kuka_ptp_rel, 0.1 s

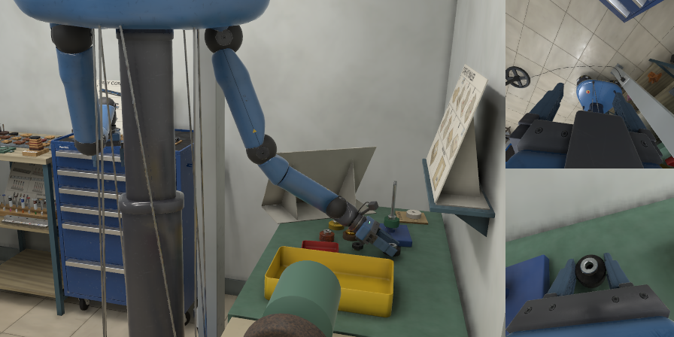R joints 93 13 45 -87 -22 -80, -30 -756 855, -41 -76 -50, -88 48 0, 52. L joints -2 15 93 0 -108 2, 523 199 1006, 0 0 -100, 0 -100 0, 94. Torso joints 845. Base. Camera -1531 -89 1568, 95 -13 -28, -13 -99 2

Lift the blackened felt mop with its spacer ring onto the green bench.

R: PTP_REL {A1 0.00, A2 0.71, A3 -1.80, A4 -2.66, A5 -0.05, A6 2.87}
R: GRIP(47.9)
